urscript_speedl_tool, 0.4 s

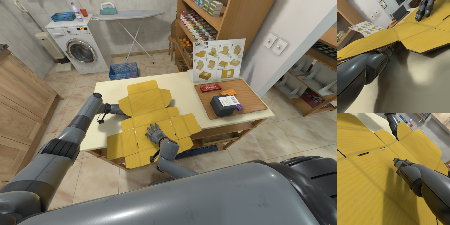R -72 673 255, -6 99 9, -48 -11 87, 30, tips 58 103 74, 33 143 95, 6 156 97, -22 145 96. L -299 684 458, 24 96 13, -88 27 -40, 29, tips 58 -103 74, 33 -143 96, 6 -153 101, -22 -144 97. Base. Head -12 55. Camera 1490, 0 82 58, 100 0 0

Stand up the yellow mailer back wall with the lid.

speedl(in_tool([0.000, -0.002, 0.002, 0.00, 0.00, 0.00]), a=5) # right
rq_move(183) # right
set_thumb([0.000, 0.000, 0.000]) # right
set_index([0.000, 0.000, 0.003]) # right
set_middle([0.000, -0.005, 0.007]) # right
set_ring([0.000, -0.003, 0.003]) # right
speedl(in_tool([0.007, 0.000, 0.000, 0.00, 0.00, 0.00]), a=5) # left
rq_move(180) # left
set_thumb([0.000, 0.000, 0.000]) # left
set_index([0.000, 0.000, 0.000]) # left
set_middle([0.000, 0.000, 0.000]) # left
set_ring([0.000, 0.000, 0.000]) # left
set_base([0.000, 0.000, 0.000])
set_head([0.00, 0.00])
